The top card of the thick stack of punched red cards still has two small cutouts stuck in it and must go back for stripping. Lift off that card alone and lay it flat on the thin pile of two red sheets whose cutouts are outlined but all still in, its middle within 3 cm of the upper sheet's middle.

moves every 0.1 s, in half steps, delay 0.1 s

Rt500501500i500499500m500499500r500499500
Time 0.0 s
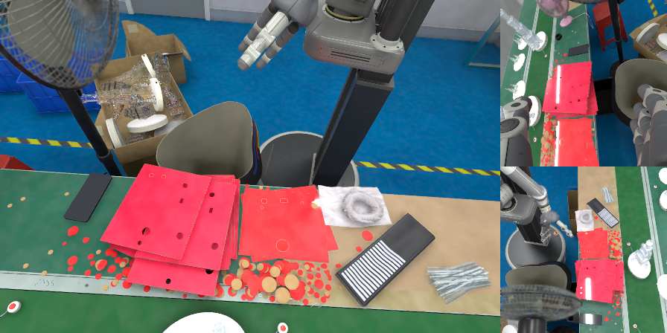C553 R509585395438573472512544589152t500408676i530590678m500590678r470590678e587472482

R492504483502496502500t500509500i500491500m500491500r500491500
R478508458504490504500t500512500i500488500m500488500r500488500
R464516432506486505500t500511499i500489499m500489499r500489499
R456522417507482507500t500508499i500490499m500490499r500490499
R452526413509478509500t500507500i500489500m500489500r500489500
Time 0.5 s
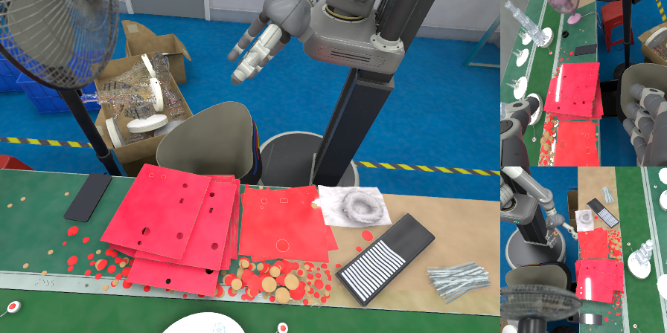C553 R504587387438572470505541591136t500419676i530578678m500578678r470578678e580472474

R454528413507478511500t500506500i500489500m500489500r500489500
R456532415507478511500t500507500i500495500m500495500r500495500
R458534417507478509500t500507499i500496500m500496500r500496500
R460538420507478509500t500506500i500499500m500499500r500499500
R459542424507478509500t500502500i500495500m500495500r500495500
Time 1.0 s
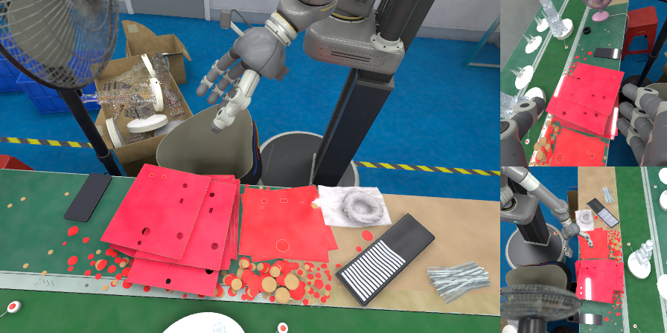C553 R491597361439570464481532593113t500429676i530566678m500566678r470566678e563479453

R461544426507478511500t500501500i500498500m500498500r500498500
R463544426507478511500t500504500i500497500m500497500r500497500
R467546428507476509500t500514501i500494501m500494501r500494501
R469550431507476509500t500503500i500499500m500499500r500499500
R468552435507478511500i500502500m500502500r500502500
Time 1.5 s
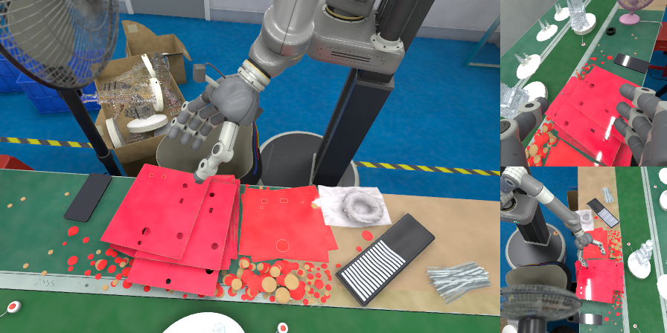C553 R480610341441569457460522589100t500437677i530561678m500561678r470561678e550491436

R468554435507478509500
R470556437507478509500
R472556441507478509500
R474558441507478511500
R476558441507478511500
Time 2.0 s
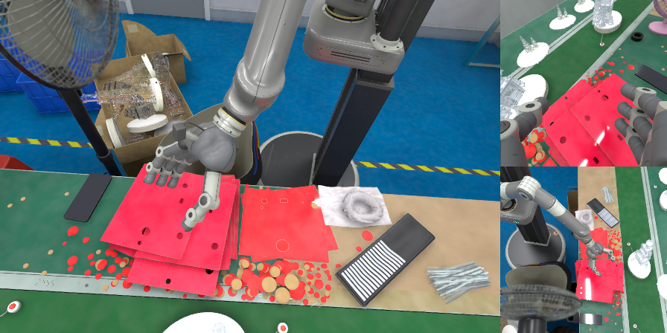C553 R472625323445568451441511580106t500434676i530564678m500564678r470564678e541507422

R475560443507478509500
R475560447507478509500
R479564450505482507500
R481568452502488504500
R486562458
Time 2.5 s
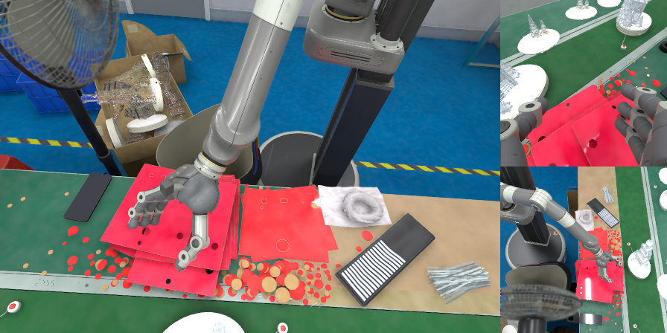C553 R466643309450567446427501568106t500434676i530564678m500564678r470564678e536527411

R489552471500498502500
R496530483
R499510494
hold
hold
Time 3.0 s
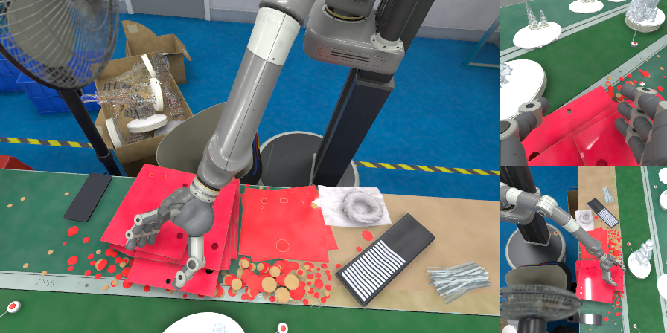C553 R464652303450567445426500567106t500434676i530564678m500564678r470564678e535540405

R500500500
hold
R500502502
R500504500
R500506500
R500504500
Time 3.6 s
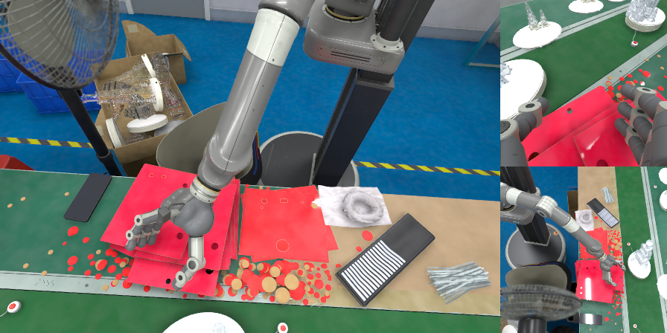C553 R464653303450567445426500567106t500434676i530564678m500564678r470564678e534541405

R500504502
R500504502
R500504500
R500504500
R500504500
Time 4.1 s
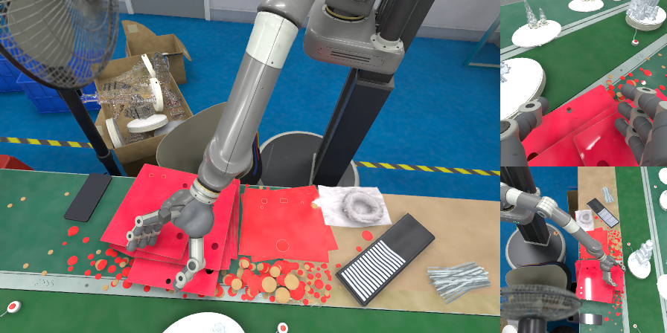C553 R464654303450567445426500567106t500434676i530564678m500564678r470564678e534542405

R500504500
R500502500
R500502500
R500504500
R500506500
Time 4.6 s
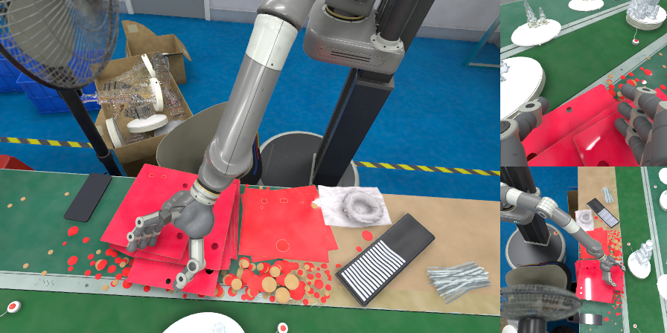C553 R464655303450567445426500567106t500434676i530564678m500564678r470564678e534542405

R500508500
R500510502
R500500500r500501500
hold
hold
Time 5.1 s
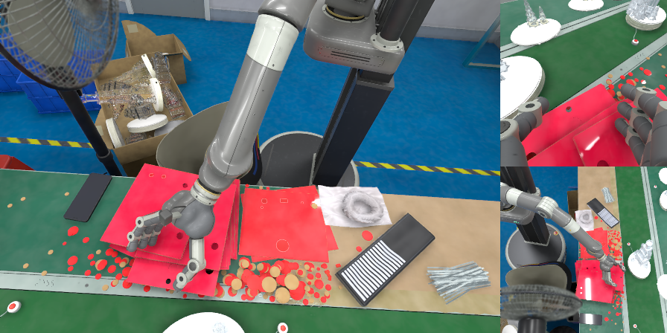C553 R464655303449567445426499567106t500434676i530564678m500564678r470564678e534542404

hold
hold
hold
hold
hold
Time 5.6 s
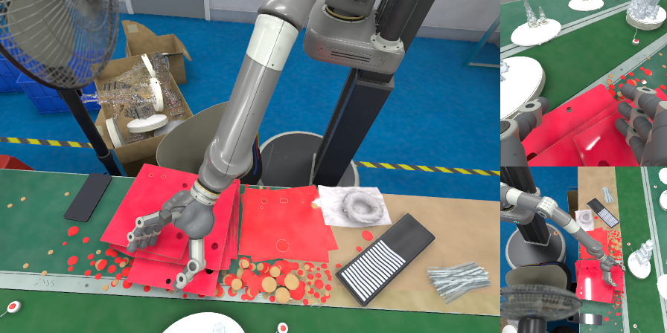C553 R464655303450567445426499567106t500435676i530564678m500564678r470565678e534542405

R496498498
R491494493
R483496486
R480500482r500499500e543526468
R478502478e563540454
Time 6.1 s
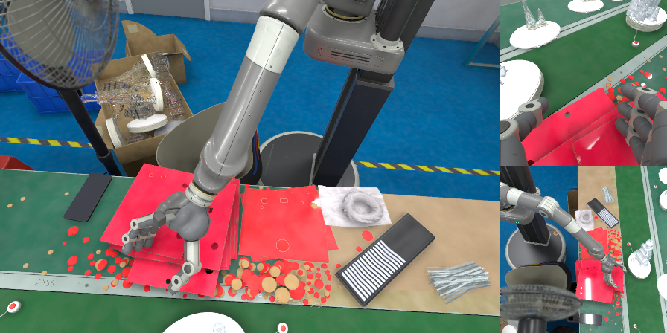C553 R461655301450567445426500567106t500435676i530564678m500564678r470565678e535544403

R478498476e565550456
R482496480e554552463
R488498483e539542476
R501500486e513516493
Re494504499
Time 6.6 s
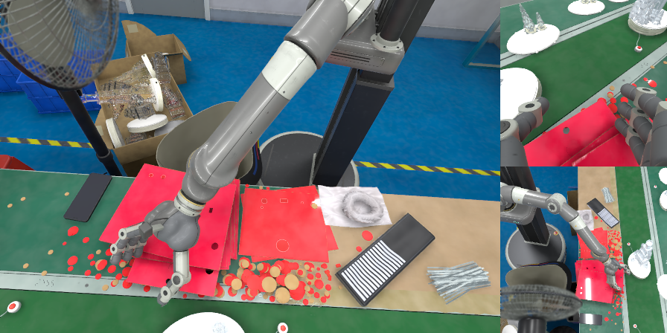C553 R457655296451567445426500567106t500435676i530564678m500564678r470564678e549555394

R498500502
R498500500
hold
hold
R501500526504500496500
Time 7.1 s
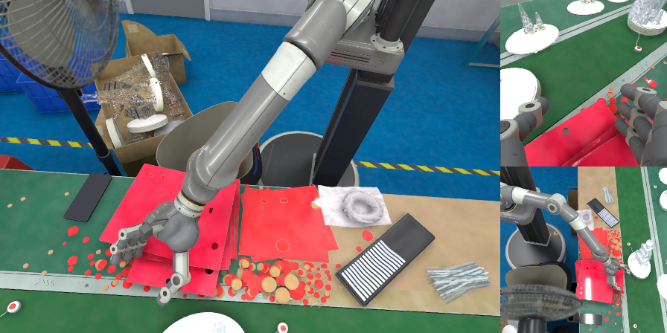C553 R457655296450567445426500567106t500435676i530564678m500564678r470564678e549556394

R505500553509500491500
R506498559509500491500
R507496551509500493500
R505488531507500495500
R503478512
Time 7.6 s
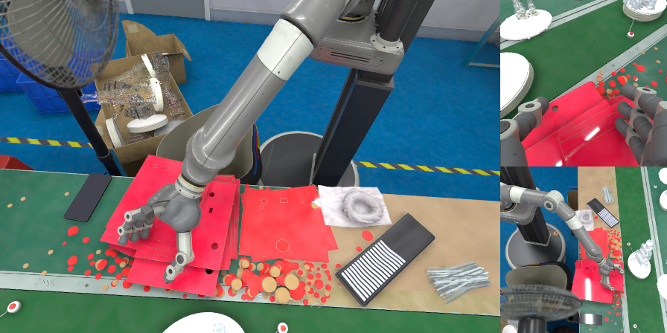C553 R458655307454573449426500567106t500435676i530564678m500564678r470564678e547546397

R500482504
R502492502
hold
R500500500
R498498502500500498500t500504500i500496500m500496500r500495500
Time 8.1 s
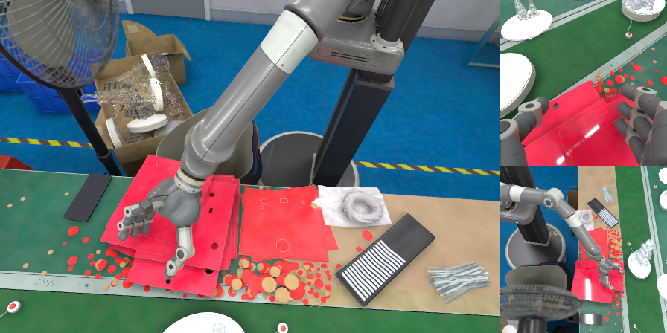C553 R458652308455574450426500567106t500435676i530564678m500564678r470564678e549543397

R497492512495502491500t500511500i500488500m500488500r500488500
R494482522490504483500r500487500
R491474535484506476500t500509500i500488500m500488500r500488500
R492472541483506470500t500505500i500488500m500488500r500488500
R492472545481506468500t500504500i500488500m500488500r500488500
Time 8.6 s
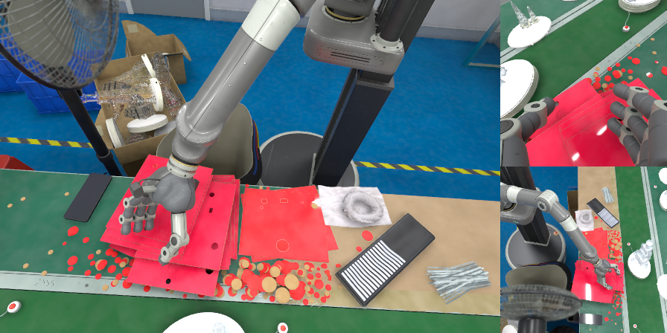C553 R457648314463575445430516569082t500445676i530551678m500551678r470550678e540536403

R493476550481506468500t500506500i500488500m500488500r500488500
R495480552481506468500t500511500i500488500m500488500r500488500
R497484554481506468500t500511500i500488500m500488500r500488500
R499488556481506468500t500512500i500488500m500488500r500488500
R500494560479506470500t500512500i500495500m500495500r500495500
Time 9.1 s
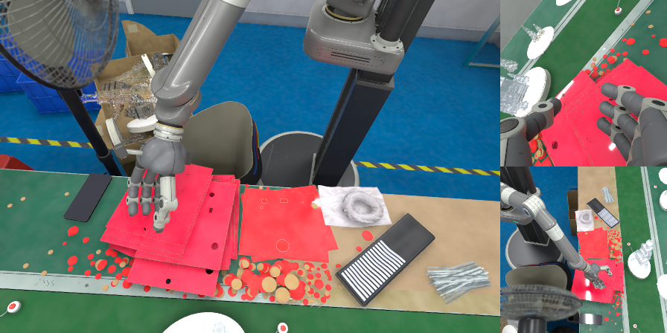C553 R456643326479573435442544568057t500454676i530534678m500534678r470534678e525526420

R502498566476508474500t500513500i500495500m500495500r500495500
R505504575472510477500t500513499i500497500m500497500
R510506585470512481500t500505498i500495499m500495499r500496499
R511506596470512481500t500504500i500498500m500498500r500499500
R514508604470512481500t500505499i500498500m500498500r500498500
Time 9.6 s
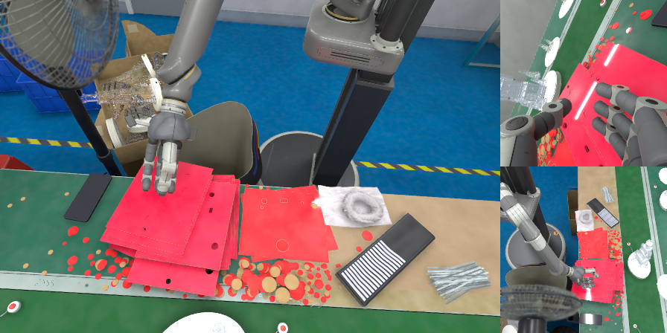C553 R458643347487558419463573558032t500470675i530525678m500525678r470525678e512523439

R516512606470512483500t500512497i500495499m500495499r500495499e459514568
R516516604470512483500t500501500i500499500m500499500r500499500e462524559
R516520600470512481500t500499501i500501500m500501500r500501500e455538570
R515522594470512481500r500503501
R514522584468512483500
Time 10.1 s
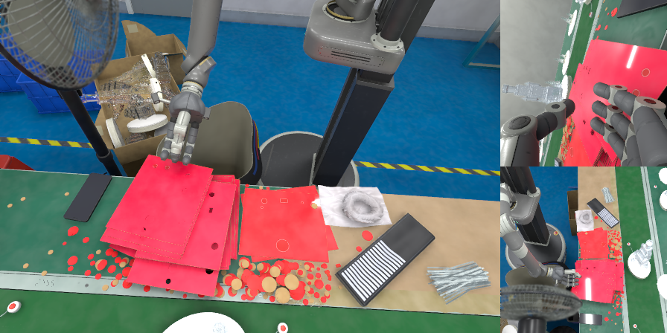C553 R462646375484536408482591538026t500474675i530523678m500523678r470523677e500527458

R512526565468512483500
R507532549470512483500i500501500m500501500
R503548530469508487500
R500564516469504491500
R499570508475502493500
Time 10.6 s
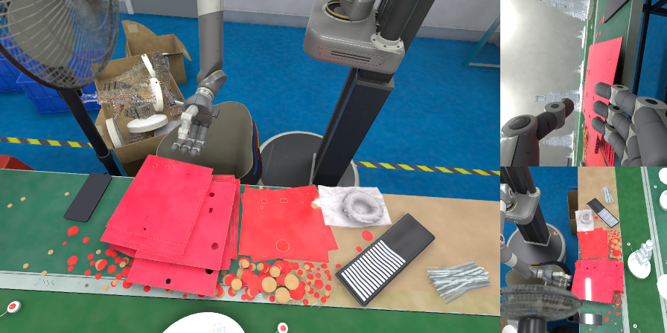C553 R464655388478511403498599511028t500473676i530525678m500525678r470525678e490548479

R500560504482500498500
R502534502
R500512502498500500500
hold
hold
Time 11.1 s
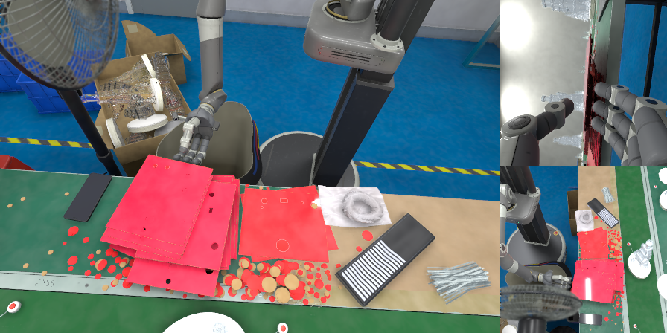C553 R463665389478500402500600500028t500473676i530525678m500525678r470525678e488570483

R496502482t500504500i500496500m500496500r500496500
R494504463t500505500i500495500m500495500r500495500
R492506461t500505500r500495500
R493504469t500505500i500495500m500495500r500495500
R496500483t500505500i500495500m500495500r500495500
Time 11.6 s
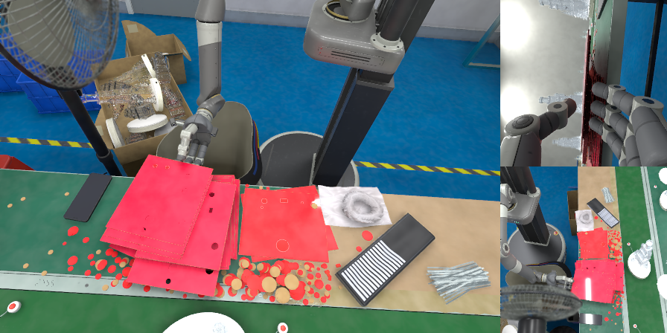C553 R462666383478500402500600500021t500477676i530521678m500521678r470521678e488572480

R499500494t500505500i500495500m500495500r500495500
Rt500505500i500495500m500495500r500495500
Rt500505500i500495500m500495500r500495500
Rt500505500i500495500m500495500r500495500
Rt500505500i500495500m500495500r500495500
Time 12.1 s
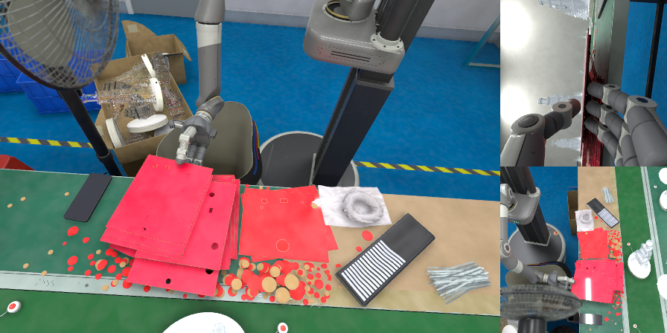C553 R461666381478500402500600500006t500484676i530513678m500513678r470513678e488572478

Rt500505500i500495500m500495500r500495500
Rt500505500i500495500m500495500r500496500
Rt500504498i500498499m500498499r500498499
R500498500t500509495i500496497m500496497r500495497
R502492502t500514492i500494496m500494496r500493496
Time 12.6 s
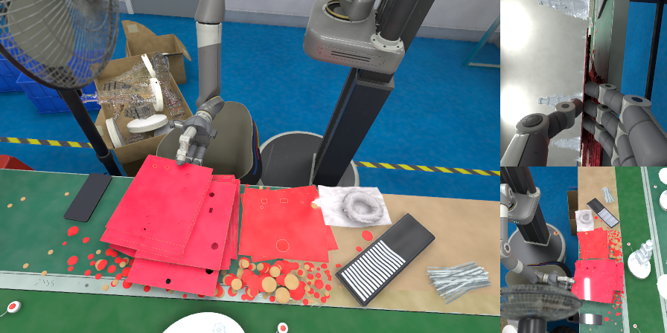C553 R461666381478500402500600500000t500488676i530509678m500509678r470509679e488572478

R502482504t500513494i500494497m500494497
R501468506t500513494i500493497m500493497r500493497
R501462506m500493498
R500474504
R500492502
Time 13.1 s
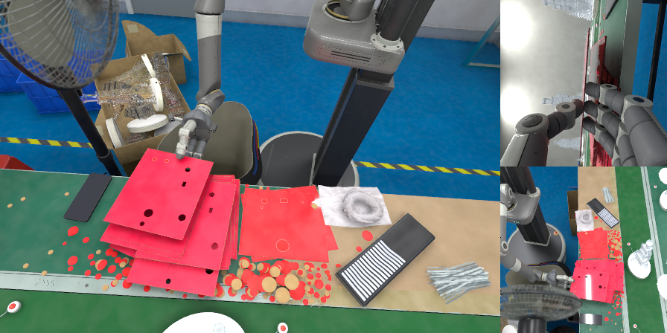C553 R462659382478500402500600501000t500489675i530509677m500509677r470509678e488566479

hold
hold
R526498499
R555498495498496500500
R577498491498494500500
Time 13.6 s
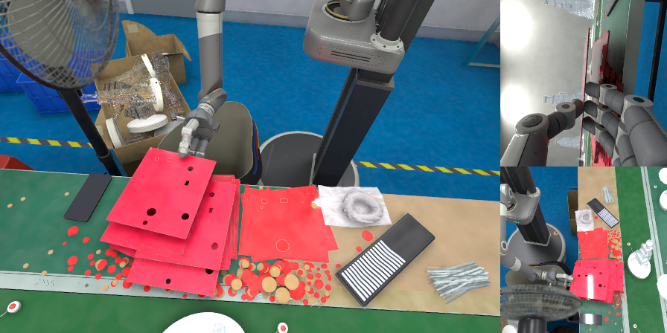C553 R466659382479500402500600500000t500489675i530509677m500509678r470509678e488565480

R589498491500494500500
R596498489500494500500e502496476
R597498489500494500500e505492446
R597500489500492500500e509494425
R596498489498492500500e515496413
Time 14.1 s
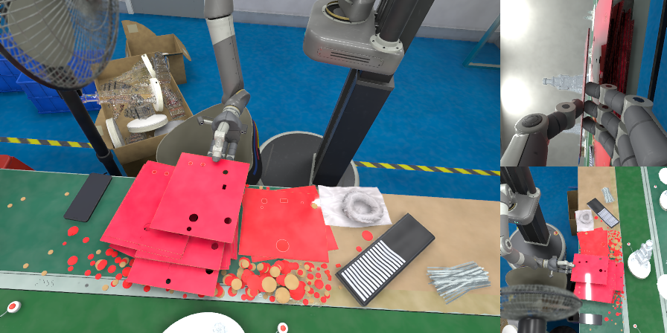C553 R491658379484500401500600500000t500489675i530509677m500509678r470509678e488564473

R595502491498494500500e519504411
R595500491500494500500e522506416
R601502492500494500500e526514416
R605506492498494500500e530524415
R601512492e536536415
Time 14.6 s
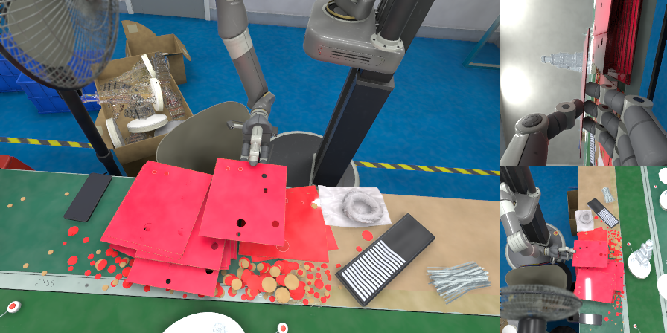C553 R518659377490501401500600501000t500489675i530509677m500509678r470509678e494564450

R593518491498496500500e540542420
R575532491e539550431
R553546489500498500500e538554443
R533554491e527558467
R519552494
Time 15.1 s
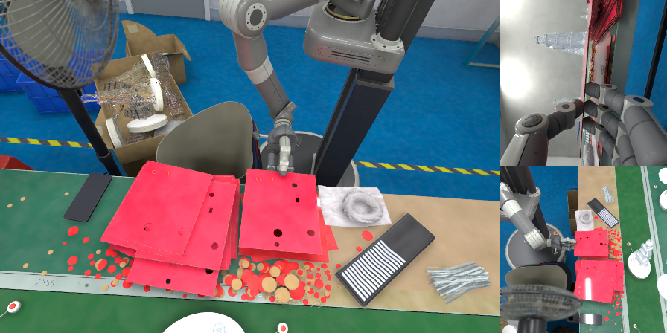C553 R539667374493500400500600500000t500489675i530509677m500509678r470509678e504576429

R508538499
R502520500
R500510500
R500506500
hold
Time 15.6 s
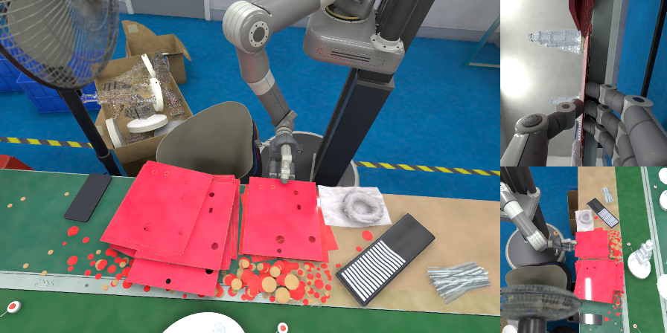C553 R540675374493500400500600500000t500489675i530509677m500509678r470508678e506585428

hold
hold
hold
hold
hold
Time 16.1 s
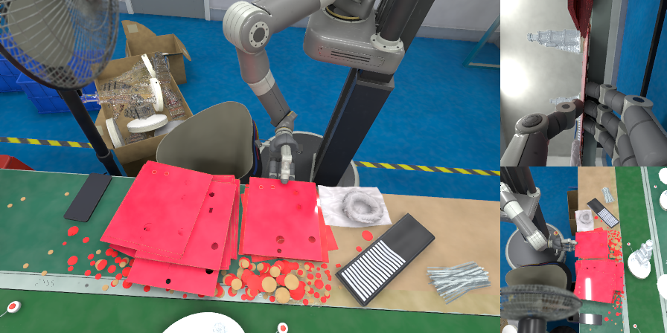C553 R540675374493500400500600500000t500489675i530509677m500509678r470509678e507586428

hold
hold
hold
hold
hold
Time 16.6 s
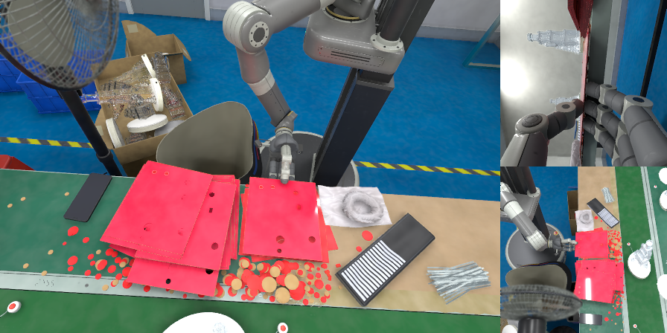C553 R540675374493500400500600500000t500489675i530509677m500509678r470509678e507586428

hold
hold
hold
hold
hold
